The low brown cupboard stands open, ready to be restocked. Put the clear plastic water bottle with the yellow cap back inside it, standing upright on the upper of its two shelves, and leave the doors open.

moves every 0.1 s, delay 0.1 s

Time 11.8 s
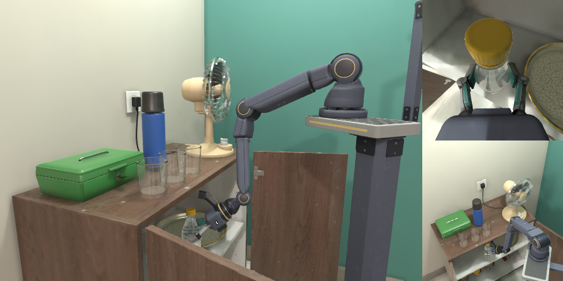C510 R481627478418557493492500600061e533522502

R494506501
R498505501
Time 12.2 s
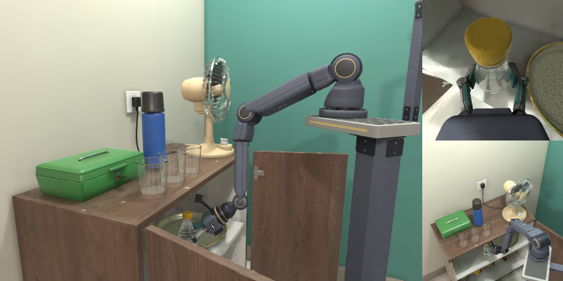C510 R479630478418557494493500600061e533526500

R500499500500500500500
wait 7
R500499500500500500517
R500500500
hold
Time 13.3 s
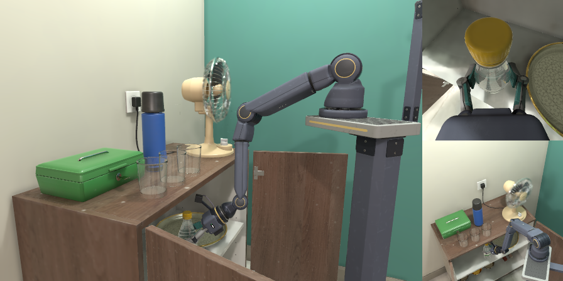C510 R479630478418557494493500600061e533525500

hold
hold
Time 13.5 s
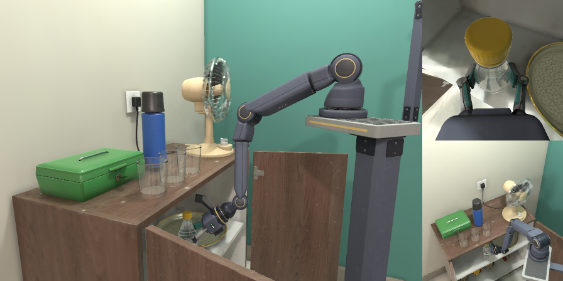C510 R479630478418557494493500600062e533526500

hold
hold
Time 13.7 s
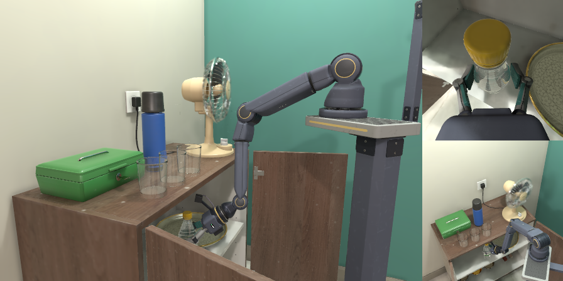C510 R478630479418557494493500600074e533525500

hold
R501500500500500500506
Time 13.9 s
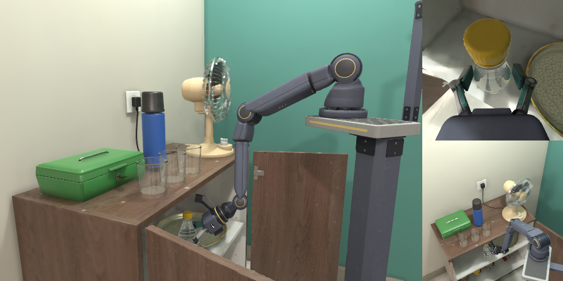C510 R479630479418557494493500600078e533525500

R505501500500500499500
R511502501501500497500
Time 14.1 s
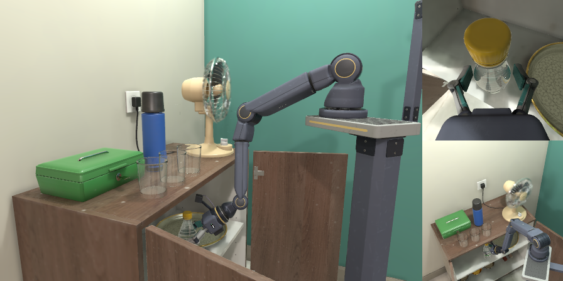C510 R479630478418557494493500600084e533525500

R519499502501500495500
R526494502501500494500
